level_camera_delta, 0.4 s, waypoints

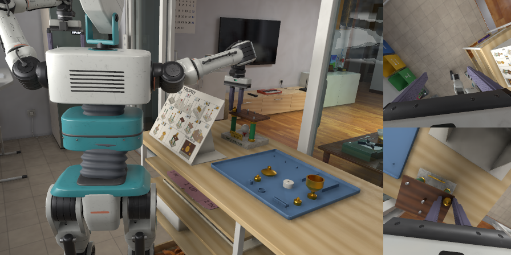R 240 411 1567, 0 100 0, -79 0 61, 34. L -570 185 1514, 0 100 0, 99 0 11, 128. Base. Camera 567, 1 32 95, 100 -5 0

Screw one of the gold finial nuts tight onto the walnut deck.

R500500500500498500483 L500500500 B500500500
